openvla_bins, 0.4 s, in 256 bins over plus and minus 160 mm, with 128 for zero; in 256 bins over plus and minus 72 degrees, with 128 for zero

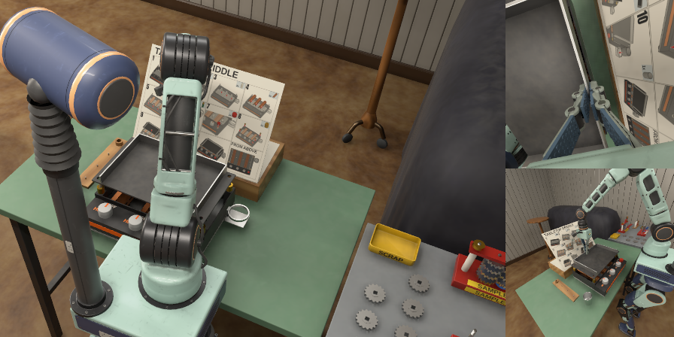R -203 -52 1581, -9 74 67, 40 -59 70, 4. Base. Camera 1241, 8 -71 -70

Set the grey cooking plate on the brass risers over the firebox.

128 134 133 128 128 128 0 128 128 128
